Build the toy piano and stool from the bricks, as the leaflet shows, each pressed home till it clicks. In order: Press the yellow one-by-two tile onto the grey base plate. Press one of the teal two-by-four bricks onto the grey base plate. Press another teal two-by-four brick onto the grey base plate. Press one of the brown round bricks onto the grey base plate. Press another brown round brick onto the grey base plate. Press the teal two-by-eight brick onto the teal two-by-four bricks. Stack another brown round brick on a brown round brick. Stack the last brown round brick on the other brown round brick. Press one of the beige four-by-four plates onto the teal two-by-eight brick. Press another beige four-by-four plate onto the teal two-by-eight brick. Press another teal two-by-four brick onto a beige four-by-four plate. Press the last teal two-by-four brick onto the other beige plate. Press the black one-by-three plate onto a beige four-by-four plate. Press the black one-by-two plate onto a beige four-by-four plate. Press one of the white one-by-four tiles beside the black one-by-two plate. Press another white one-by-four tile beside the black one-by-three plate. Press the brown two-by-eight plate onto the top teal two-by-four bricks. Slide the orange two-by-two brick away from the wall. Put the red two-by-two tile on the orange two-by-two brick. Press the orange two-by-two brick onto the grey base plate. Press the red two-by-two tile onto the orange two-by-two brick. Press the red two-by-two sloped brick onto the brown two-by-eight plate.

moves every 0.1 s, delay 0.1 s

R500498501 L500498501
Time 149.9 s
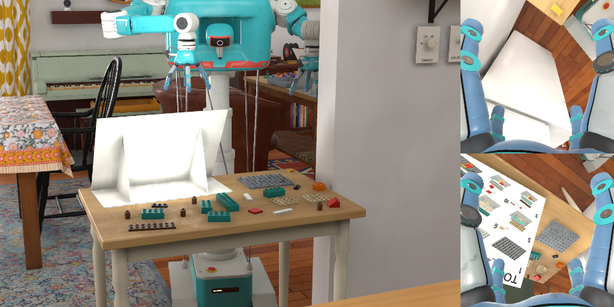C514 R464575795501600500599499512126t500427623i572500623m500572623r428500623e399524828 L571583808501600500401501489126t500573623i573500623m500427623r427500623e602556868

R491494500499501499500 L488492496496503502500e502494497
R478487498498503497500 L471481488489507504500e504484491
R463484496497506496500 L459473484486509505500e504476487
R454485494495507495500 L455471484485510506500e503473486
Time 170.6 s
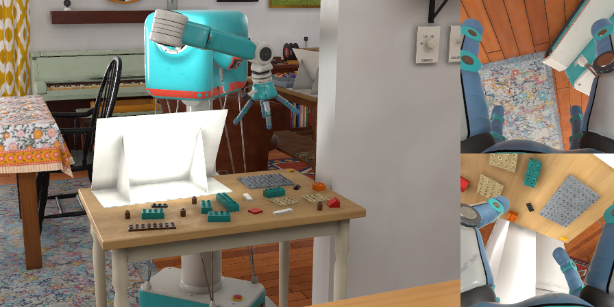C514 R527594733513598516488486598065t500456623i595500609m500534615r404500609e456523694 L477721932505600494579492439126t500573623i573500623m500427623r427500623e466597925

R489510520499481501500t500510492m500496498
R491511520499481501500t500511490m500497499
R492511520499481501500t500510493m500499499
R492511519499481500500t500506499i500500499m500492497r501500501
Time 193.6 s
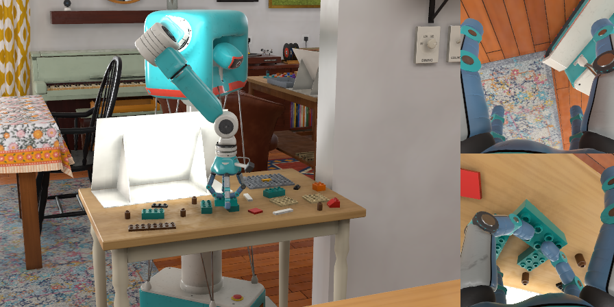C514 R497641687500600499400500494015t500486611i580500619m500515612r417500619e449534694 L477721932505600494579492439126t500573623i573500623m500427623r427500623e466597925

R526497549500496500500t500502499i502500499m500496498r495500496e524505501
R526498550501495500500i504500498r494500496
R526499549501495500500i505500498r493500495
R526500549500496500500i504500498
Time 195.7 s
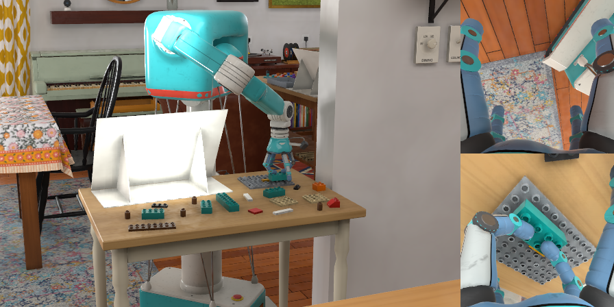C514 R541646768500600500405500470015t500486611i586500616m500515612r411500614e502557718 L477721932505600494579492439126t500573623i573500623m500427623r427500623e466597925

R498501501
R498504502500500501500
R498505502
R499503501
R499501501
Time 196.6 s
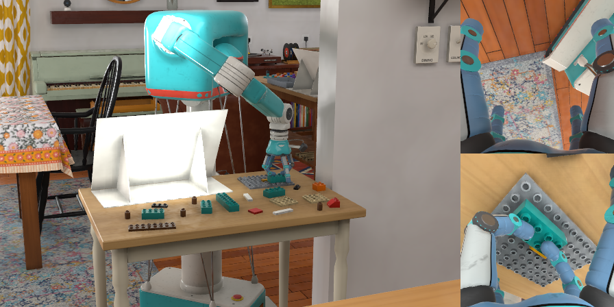C514 R540648768499600500405499470015t500486611i586500616m500515612r411500614e502559719 L477721932505600494579492439126t500573623i573500623m500427623r427500623e466597925

R500498501
R500501500
Ri501500500
Rt500502499r496500497
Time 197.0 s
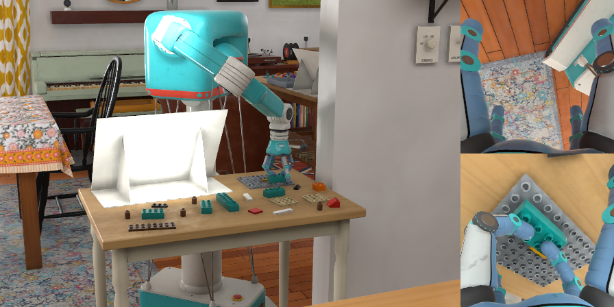C514 R540648769499600500405499470015t500486611i586500617m500515612r414500617e502559719 L477721932505600494579492439126t500573623i573500623m500427623r427500623e466597925

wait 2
R500503500i501500499
R500506500t500503498m500494497
R499509500i500500499r498500499
R499511500i497500502m500493497r499500499
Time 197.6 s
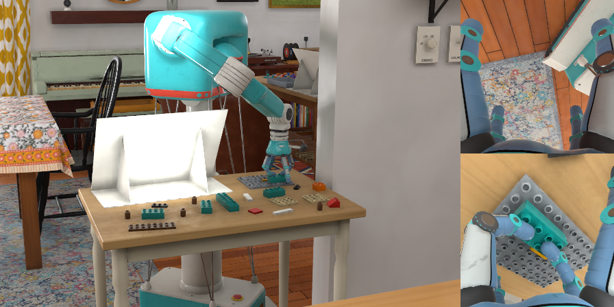C514 R540648769499600500405499470016t500487610i587500616m500516611r412500616e502559719 L477721932505600493579492439126t500573623i573500623m500427623r427500623e466597925

Rt500503499i495500503r501500500
R499508500i495500503
Rr504500502
Ri497500502r506500503
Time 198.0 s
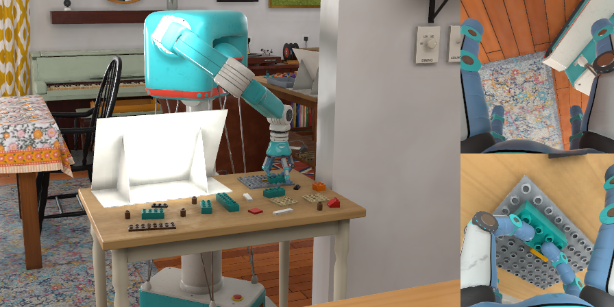C514 R540649769499600500405499470016t500487610i582500619m500516611r413500616e502559719 L477721932505600493579492439126t500573623i573500623m500427623r427500623e466597925

hold
R499511500i498500501r505500503
hold
R499505500
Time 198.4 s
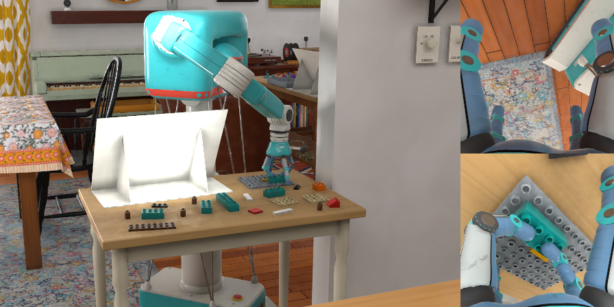C514 R540649769500600499405499470016t500487610i580500620m500516610r419500619e502560719 L477721932505600493579492439126t500573623i573500623m500427623r427500623e466597925

R499499500
R499498500t500501500i505500497m500495498r496500498
Rt500498500i511500493m500499499r489500493
Rt500497500i511500493m500502499r485500489
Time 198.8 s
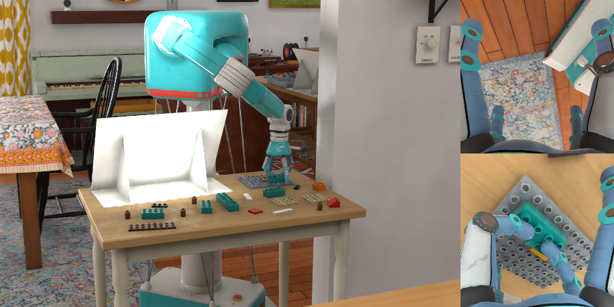C514 R540649769499600500405499470015t500486611i581500619m500515612r419500619e502559719 L477721932505600494579492439126t500573623i573500623m500427623r427500623e466597925

Rt500496500i511500492r488500491
Ri508500494m500503500
R500498500t500497501i506500495m500501501
R500494500i504500497r498500499
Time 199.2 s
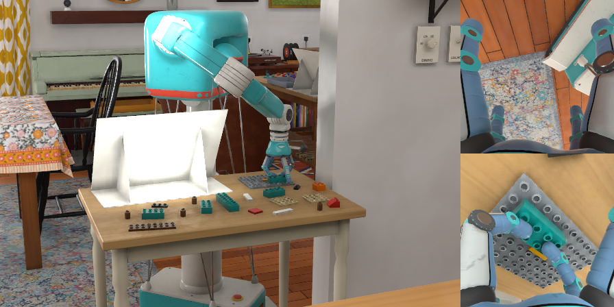C514 R540648769499600500405499470020t500483610i593500611m500517611r406500610e502559719 L477721932505600494579492439126t500573623i573500623m500427623r427500623e466597925

R500489500r498500499
R500482500t500501500
R499478500500501500500
R500484499
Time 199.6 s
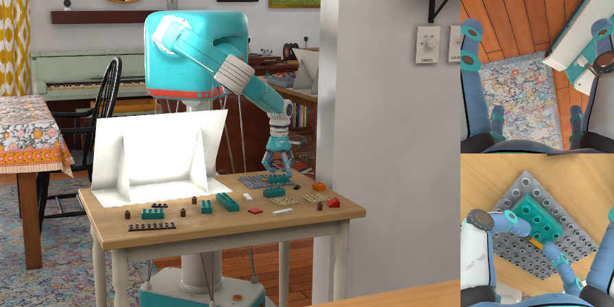C514 R540643769499600500405499470022t500482611i596500608m500517611r403500608e502557718 L477721932505600494579492439126t500573623i573500623m500427623r427500623e466597925

hold
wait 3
Rm500501500
Rt500493505i497500503m500507505r504500503
Rt500479512i489500508m500524513r511500508
